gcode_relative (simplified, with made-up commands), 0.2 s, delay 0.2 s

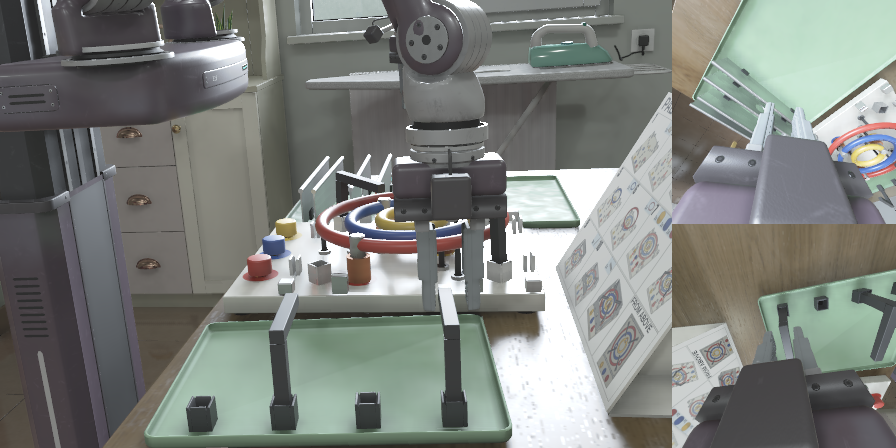R 436 -426 128, 0 -5 -100, -100 -3 1, 28. L 402 356 201, 0 0 -100, 48 -88 0, 28. Base. Camera 416 -1059 383, -12 95 -28, 99 10 -7

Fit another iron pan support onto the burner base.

T1 G91 G1 X0.0 Y0.4 Z-4.7
T2 G91 G1 X-0.1 Y0.3 Z-0.1
